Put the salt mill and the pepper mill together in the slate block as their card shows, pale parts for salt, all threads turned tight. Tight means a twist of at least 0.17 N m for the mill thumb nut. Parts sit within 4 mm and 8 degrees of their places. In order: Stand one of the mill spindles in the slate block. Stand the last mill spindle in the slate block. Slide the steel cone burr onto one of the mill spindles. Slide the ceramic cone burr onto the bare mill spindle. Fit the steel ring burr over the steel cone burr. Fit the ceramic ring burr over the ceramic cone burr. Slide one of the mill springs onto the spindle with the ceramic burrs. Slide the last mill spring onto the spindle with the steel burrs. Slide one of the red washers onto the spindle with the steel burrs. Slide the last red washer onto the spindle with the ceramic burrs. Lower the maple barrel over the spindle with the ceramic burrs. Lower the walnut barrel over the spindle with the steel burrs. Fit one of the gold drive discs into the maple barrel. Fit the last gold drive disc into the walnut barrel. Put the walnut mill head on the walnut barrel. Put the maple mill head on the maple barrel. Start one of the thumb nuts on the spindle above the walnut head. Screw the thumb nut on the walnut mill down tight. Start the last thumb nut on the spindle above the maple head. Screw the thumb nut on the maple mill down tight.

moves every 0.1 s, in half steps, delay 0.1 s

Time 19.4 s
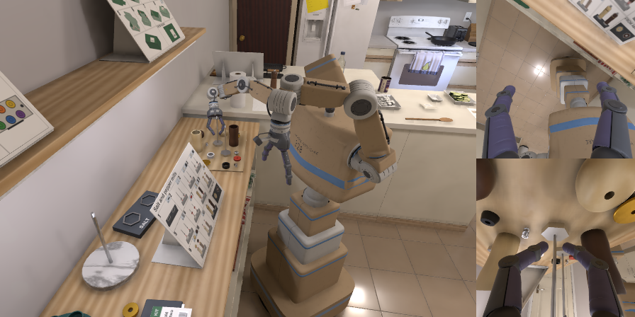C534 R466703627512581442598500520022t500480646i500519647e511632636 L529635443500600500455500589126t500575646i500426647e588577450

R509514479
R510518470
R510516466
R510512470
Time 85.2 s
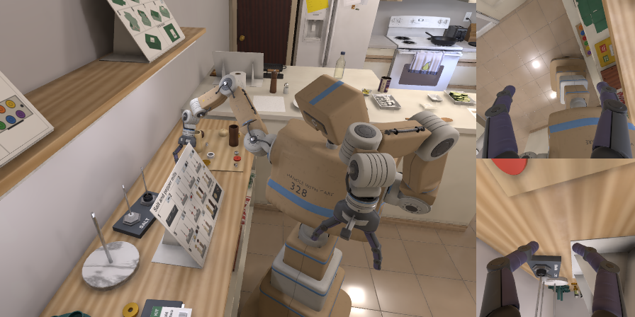C534 R432701543485589457594500467053t500465646i500535646e492606553 L561635361500600500416500555126t500575646i500426647e608577396

R558500591510480497500
R558500591510480497500
R561500594509482499500
R559502593507482499500
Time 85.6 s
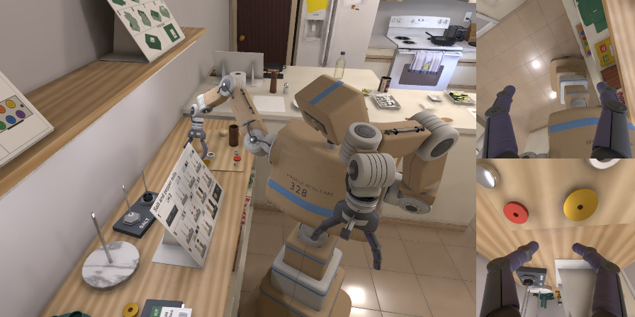C534 R444702562492591460598500481053t500465646i500535646e492606554 L561635361500600500416500555126t500575646i500426647e608577396

R560502591507486499500
R555502583505488498500
R544500568
R533500550503496499500
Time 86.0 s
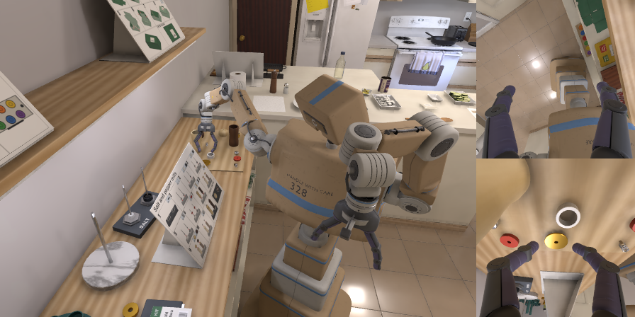C534 R456703580497593463600500492053t500465646i500535646e493611557 L561635362500600500416500555126t500575646i500426647e608577396

R519498527
hold
hold
hold
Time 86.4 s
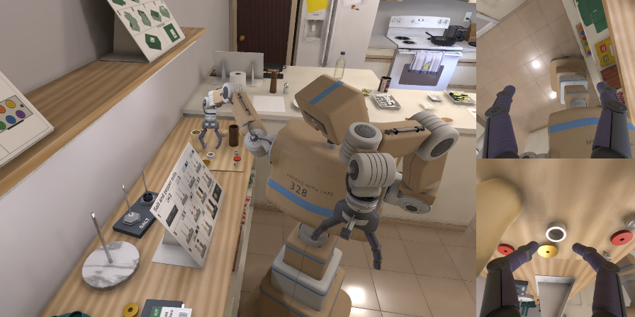C534 R460703587498593464600500493053t500465646i500535646e493615558 L561635362500600500416500555126t500575646i500426647e608577396

hold
R503514497
R504530495
R504542491
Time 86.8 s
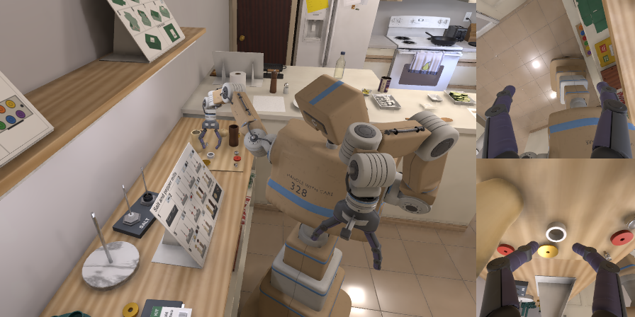C534 R460704587498593464600500493053t500465646i500535646e493615558 L561635361500600500416500555126t500575646i500426647e608577396

R503542493
R501534492
R502522494
R503510497
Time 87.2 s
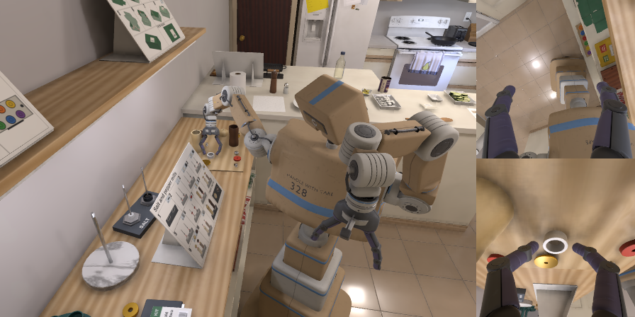C534 R460713585498593464600500493053t500465646i500535646e492619560 L561635362500600500416500555126t500575646i500426647e608577396

hold
hold
hold
Rt500505500i500496500
hold
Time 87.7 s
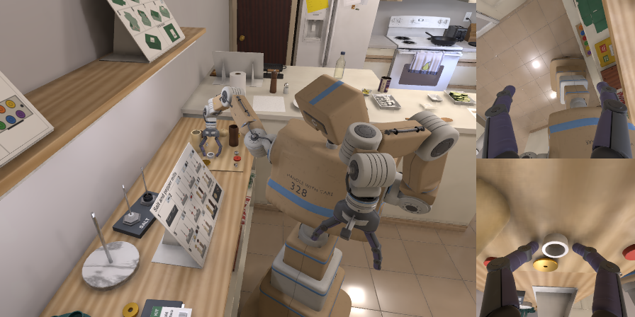C534 R460714585498593464600500493053t500465646i500535646e492620560 L561635362500600500416500555126t500575646i500426647e608577396

Ri500496500
Rt500504500i500496500
Rt500504500i500496500
Rt500504500i500496500
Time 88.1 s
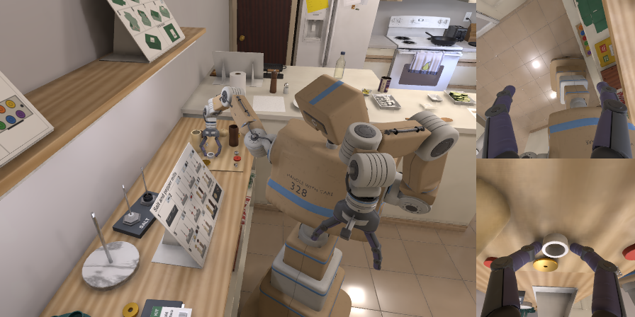C534 R460714585498593464600500493042t500471646i500530646e492620560 L561635362500600500416500555126t500575646i500426647e608577396

Rt500504500i500496500
Rt500501500i500499500
Rt500505499i500492499
Rt500510497i500485496
Rt500513496i500481494
hold
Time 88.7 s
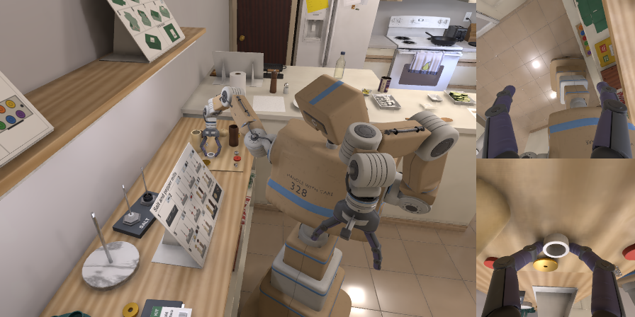C534 R460714585498593464600500493037t500474646i500527646e492620560 L561635362500600500416500555126t500575646i500426647e608577396

Rt500514496i500480494
hold
hold
R502480501t500513496
R502462501
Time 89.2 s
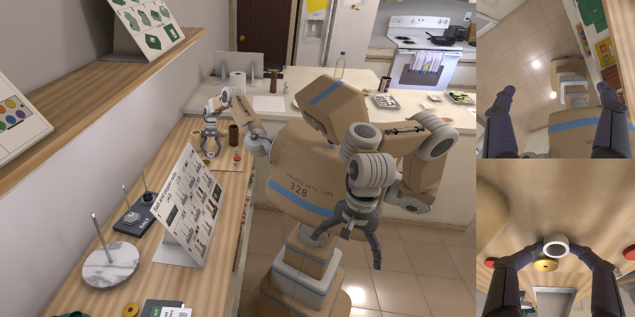C534 R460714585498593464600500493035t500475646i500527646e492620560 L561635362500600500416500555126t500575646i500426647e608577396

R503434499
R503412499
R503394499499498502500
R501388498499496502500
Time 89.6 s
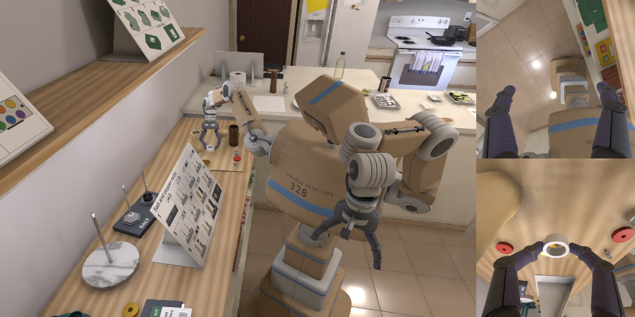C534 R460700585498594465600500493035t500474646i500527646e494612557 L561635362500600500416500555126t500575646i500426647e608577396

R496386494497496501500
R490388487498496499500
R479390476498496499500
R467398465498496499500
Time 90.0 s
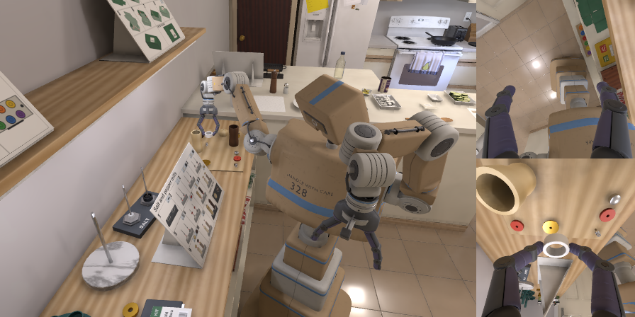C534 R458677584499594465600500496035t500475646i500527646e495601552 L561635362500600500416500555126t500575646i500426647e608577396

R451414452497496501500
R440430441497494501500
R431450431497494501500
R424468426498494499500
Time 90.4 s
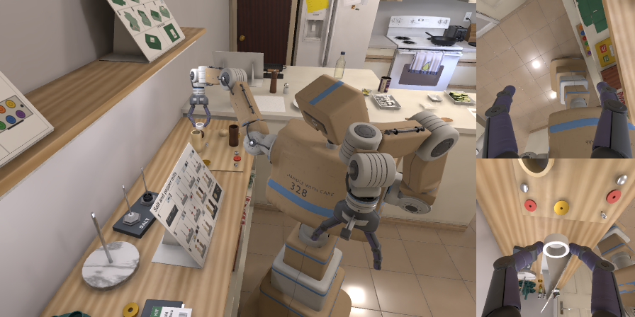C534 R447661573500594465600500500035t500475646i500527646e493594545 L561635361500600500416500555126t500575646i500426647e608577396

R423484425497496501500
R423492425499496502500
R421496423499494502500
R422496421499494502500
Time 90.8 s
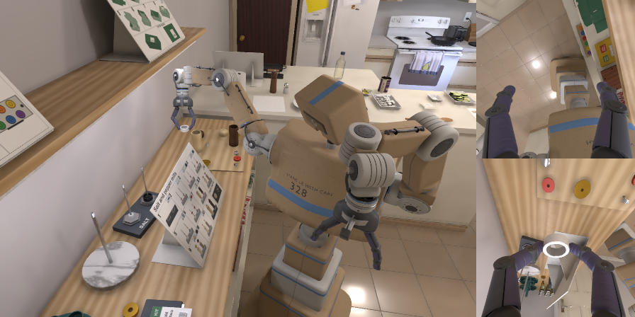C534 R431658558502594465600499504035t500475646i500527646e485593539 L561635361500600500416500555126t500575646i500426647e608577396

R424498417497494501500
R427498414
R434498413499496502500
R438496408498494504500
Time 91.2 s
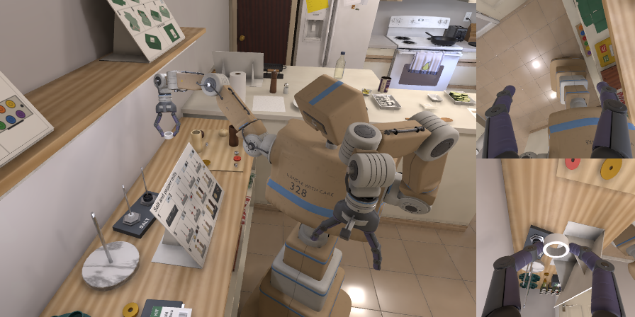C534 R415658540504594465600499508035t500474646i500527646e476596533 L561635361500600500416500555126t500575646i500426647e608577396

R447496403498494504500
R454496401497496501500
R460496397499496502500
R466496393499496502500
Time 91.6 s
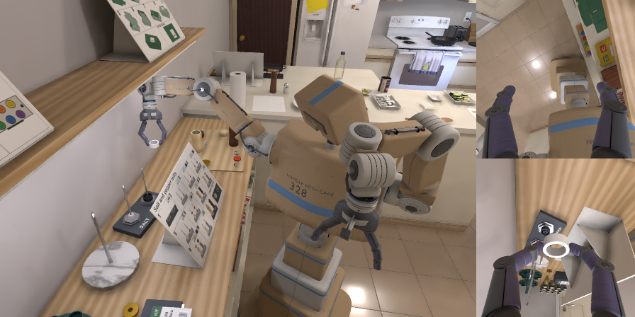C534 R404658520505594465599499512035t500474646i500527646e468598525 L561635361500600500416500555126t500575646i500426647e609577396

R474496390499496502500
R478496390497496501500
R479496392497496503500
R479496392497496503500
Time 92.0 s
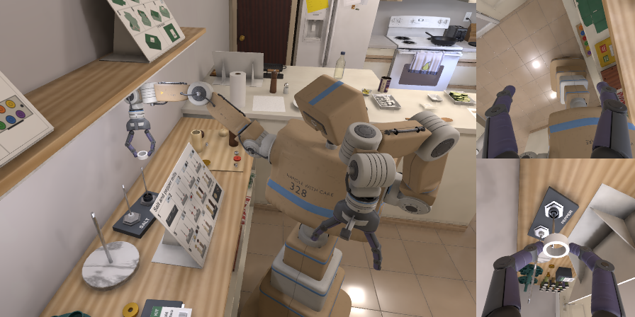C534 R398658498506594465599499515035t500475646i500527646e463598515 L561635361500600500416500555126t500575646i500426647e609577396

R480496390499496502500
R480496390499496502500
R480496395
R481496399497498501500
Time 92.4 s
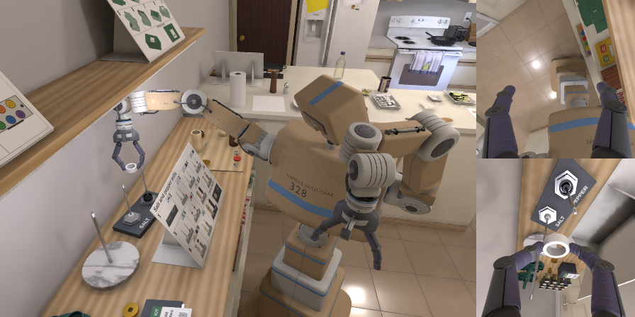C534 R393658475507594466598499518035t500475646i500527646e458601504 L561635361500600500416500555126t500575646i500426647e609577396

R485498416497498501500
R490502440
R496502468
R502498490
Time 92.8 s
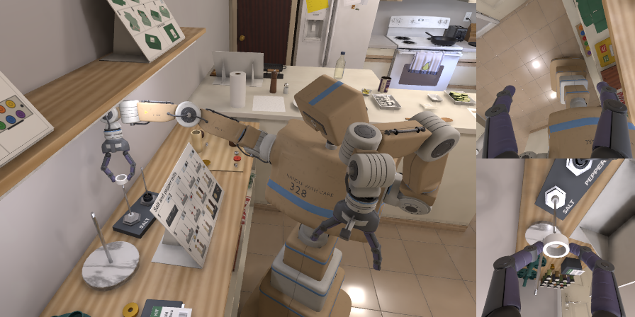C534 R389659459507594466598499519035t500474646i500527646e453609492 L561635361500600500416500555126t500575646i500426647e609577396

hold
hold
R506498500
hold
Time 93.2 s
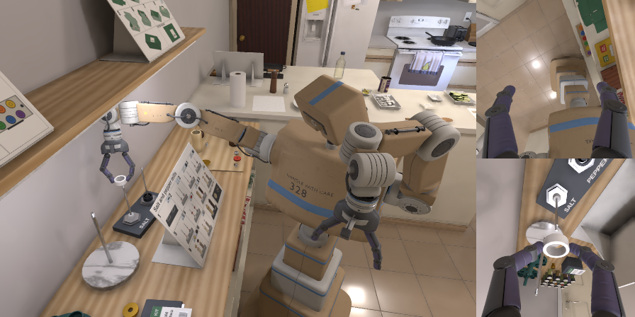C534 R389659459507593465598500519035t500475646i500527646e452610492 L561635361500600500416500555126t500575646i500426647e609577396

R504500506
R502508516
R503526519
R504548512
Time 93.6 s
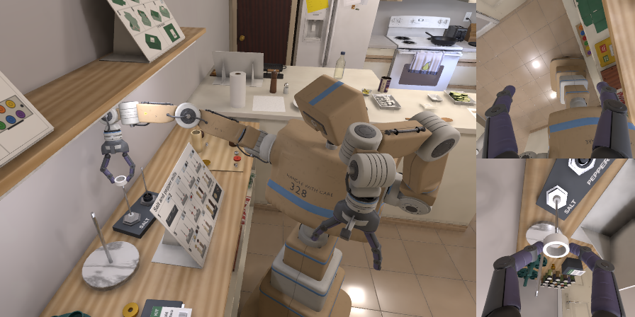C534 R388661461507593465598500519035t500474646i500527646e452610492 L561635361500600500416500555126t500575646i500426647e609577396

R505566504
R506578502
R506582500
R504582502
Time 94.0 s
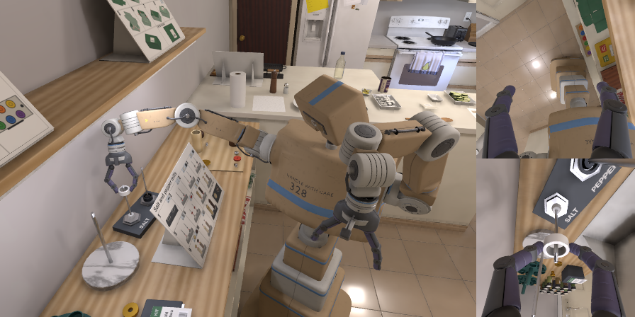C534 R389676461507593465598500519035t500474646i500527646e451611495 L561635361500600500416500555126t500575646i500426647e609577396

R504582502
R504584502
R506576500
R506566502
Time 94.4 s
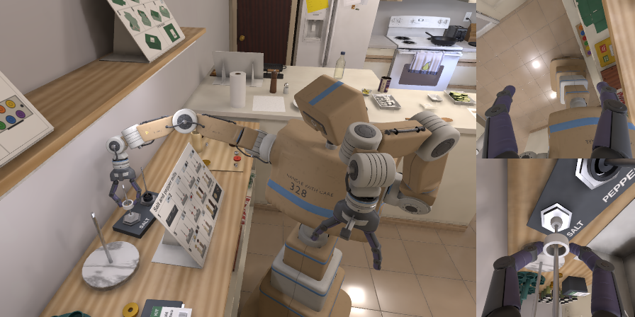C534 R388694461507593465598500519035t500474646i500527646e449618496 L561635361500600500416500555126t500575646i500426647e609577396

R504550502
R504534502
R504524502
R504520500
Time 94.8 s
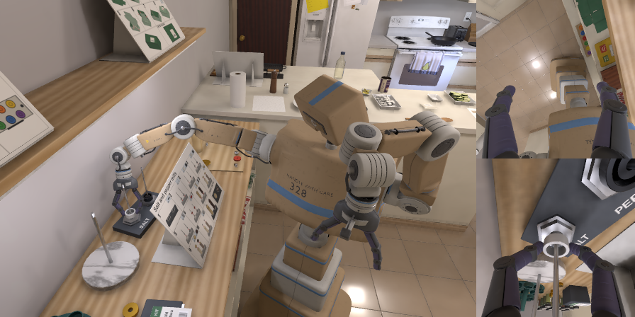C534 R388704461507593465598500519035t500474646i500527646e447624496 L561635361500600500416500555126t500575646i500426647e609577396

R504516502
hold
hold
Rt500510497i500485496
Rt500503499i500495499
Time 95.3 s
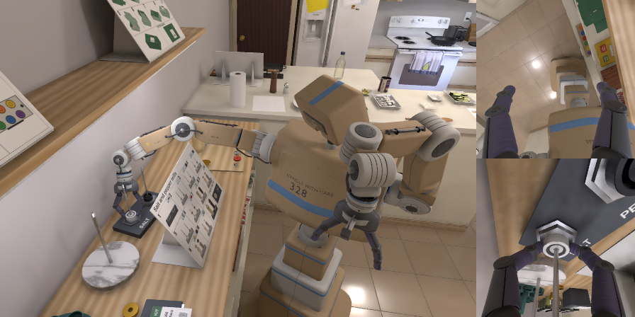C534 R388707461507593465598500519035t500475646i500527646e447626496 L561635361500600500416500555126t500575646i500426647e609577396

R506498500t500499500i500501500
R506496500t500497500i500503500
R506480500t500495500i500505500
R504460502t500491500i500508500
R504432500t500493500i500506500
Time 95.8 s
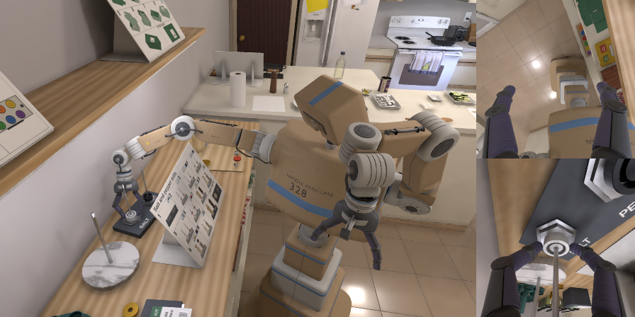C534 R388705461507593465598500519044t500470646i500531646e447625496 L561635361500600500416500555126t500575646i500426647e609577396

R506408500i500503500
R506390500
R506380500
R506376500
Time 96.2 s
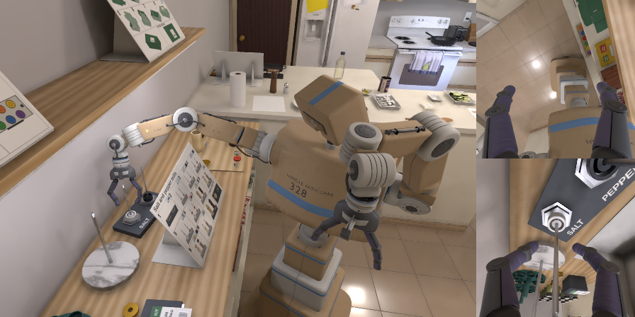C534 R388687461506593464598501519054t500464646i500535646e449616497 L561635361500600500416500555126t500575646i500426647e609577396

R507378505
R513394527500498500500
R519416553500494500500
R526452584501490498500
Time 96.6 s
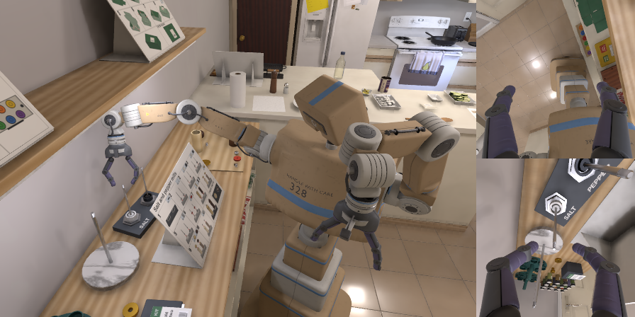C534 R389664465506593464598501519054t500464646i500535646e453608496 L561635361500600500416500555126t500575646i500426647e609577396

R530480605501486498500
R534496618501482498500
R536498618502480501500
R534498618502478501500
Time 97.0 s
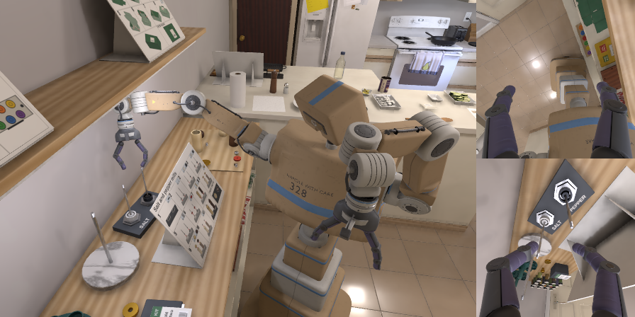C534 R394660486510593465596501529054t500464646i500535646e457603507 L561635362500600500416500555126t500575646i500426647e609577396

R534498618503476499500
R533500615503476499500
R535500616503474499500
R537500615503472499500
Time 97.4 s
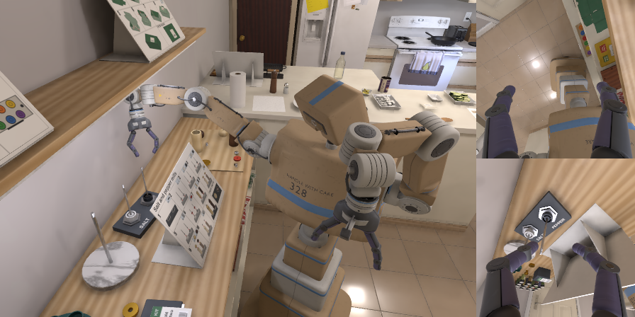C534 R400660509515593467590501544054t500464646i500535646e459604517 L561635361500600500416500555126t500575646i500426647e609577396

R544498615503472499500e498530536
R555498609503472499500e509514536
R565498600502470501500e522496537
R580498589502468501500e537472532
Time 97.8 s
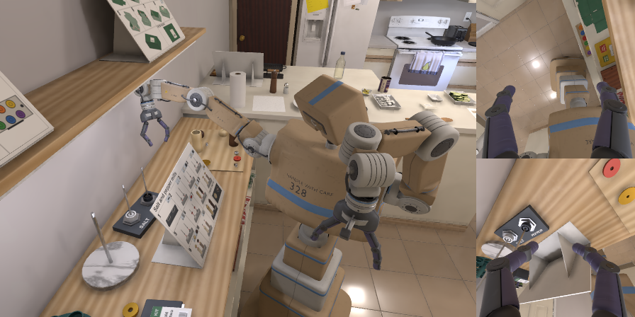C534 R409661532521593471580501560054t500464646i500535646e461608526 L561635361500600500416500555126t500575646i500426647e609577396

R592496576503468499500
R606496563503470499500
R612498548503470499500
R617496537503470499500
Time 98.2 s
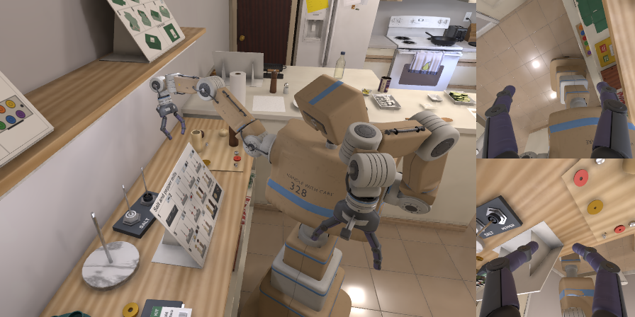C534 R428661547526593476566501575054t500464646i500535646e471599531 L561635361500600500416500555126t500575646i500426647e609577396

R618496529501468498500
R618498524501468498500
R619498525501470498500
R621498526501472498500e484482439
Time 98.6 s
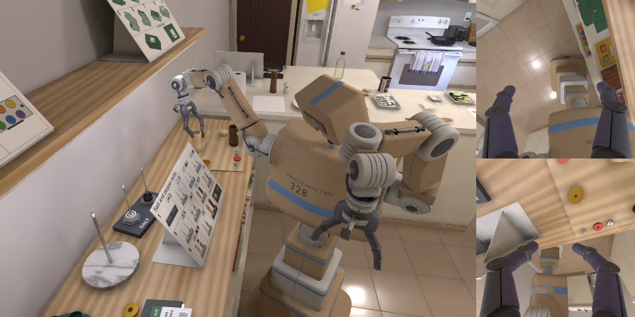C534 R451661553531594482549501587054t500464646i500535646e480586524 L561635361500600500416500555126t500575646i500426647e608577396

R620500523501472498500e464500440
R618508522500472500500
R614522523500474500500
R606544522501476498500
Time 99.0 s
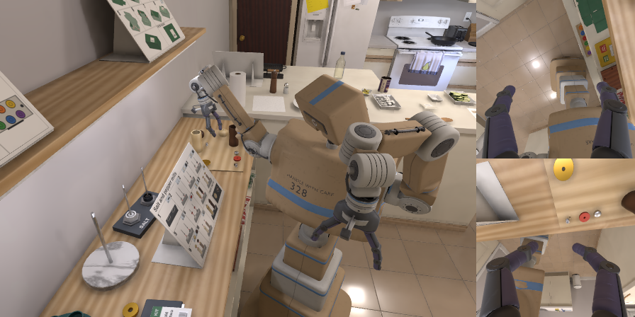C534 R475663558533594488531501595054t500464646i500535646e475585512 L561635361500600500416500555126t500575646i500426647e608577396

R589568519501476498500
R567590515501478498500
R544604509501480498500
R523610503503482499500
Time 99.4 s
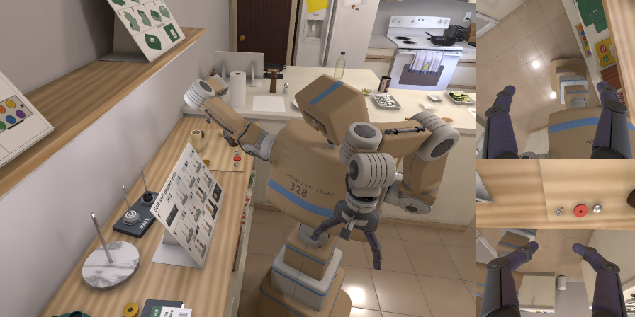C534 R491678561535594493516501599054t500464646i500535646e462597510 L561635362500600500416500555126t500575646i500426647e608577396

R511608500502484501500
R506592500502490501500
R504570500500494500500
R502538501
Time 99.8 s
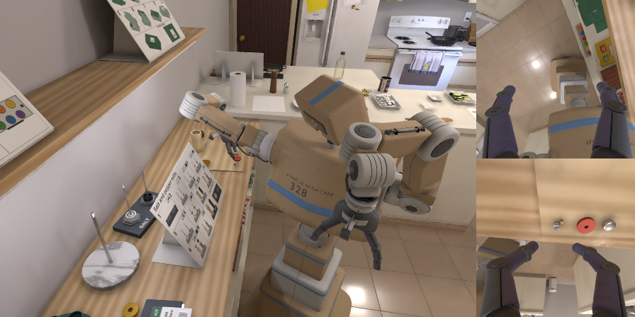C534 R493699561536593497508500600054t500464646i500535646e455610513 L561635361500600500416500555126t500575646i500426647e608577396

hold
hold
R503496499
R503500499t500505501i500495501
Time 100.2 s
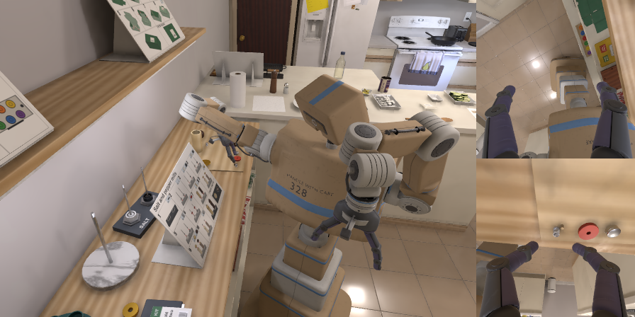C534 R493702561536593497507500600054t500464646i500535646e454612514 L561635361500600500416500555126t500575646i500426647e608577396

R506512502t500511501i500489501
R509526504t500512500i500488500
R512538503t500502500i500498500
R511542500t500506498i500492498
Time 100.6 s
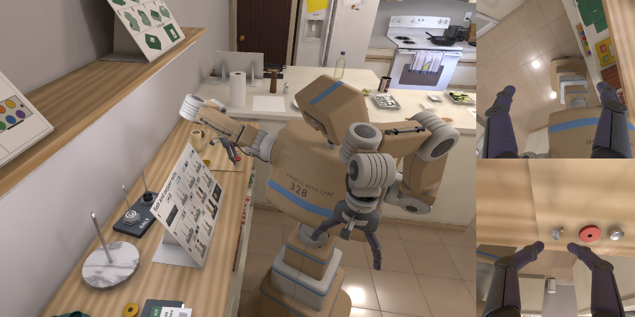C534 R493706562536593497507500600033t500475646i500525647e454614516 L561635361500600500416500555126t500575646i500426647e608577396

R511536500t500504500i500496500
R506524500t500505499i500493499
R504510500t500508498i500488497
Rt500502500i500497500
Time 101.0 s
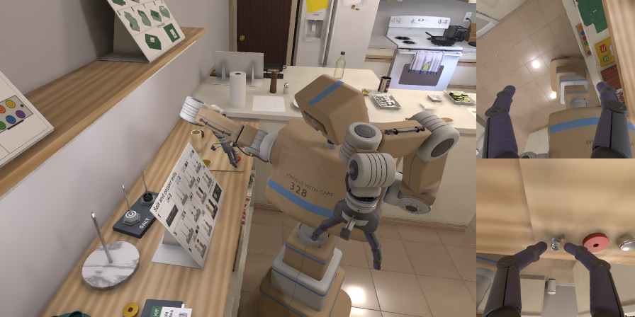C534 R495713562536593497507500600024t500479645i500520646e453617519 L561635361500600500416500555126t500575646i500426647e608577396

Rt500505499i500493498
Rt500496502i500506502
Rt500502501i500499501
Rt500502501i500499502
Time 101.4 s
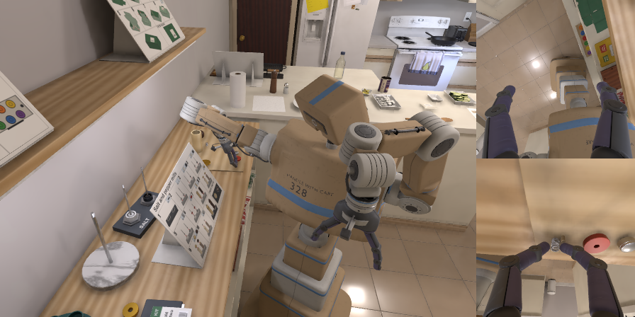C534 R495713561536593497507500600018t500482645i500516645e453618519 L561635361500600500416500555126t500575646i500426647e608577396

R504498502t500504500
Rt500505500i500496500
Rt500504500i500495500
Rt500499500i500498500
